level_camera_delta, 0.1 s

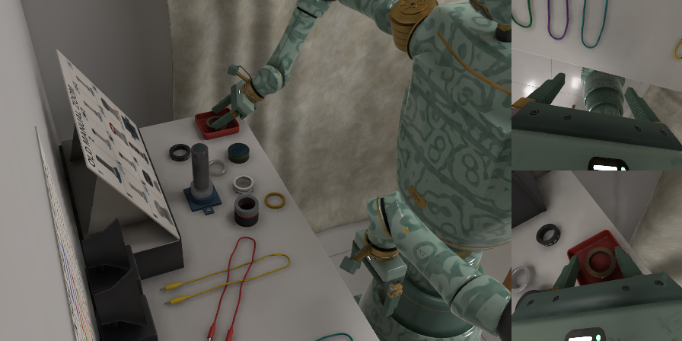R -91 1034 1342, -76 64 -4, -5 0 100, 64. L 251 956 693, 0 100 0, -40 0 92, 110. Base. Camera 1874, 1 68 73, 100 -2 0

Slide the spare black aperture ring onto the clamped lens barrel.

R489482484500500500516 L500500500 B500500500
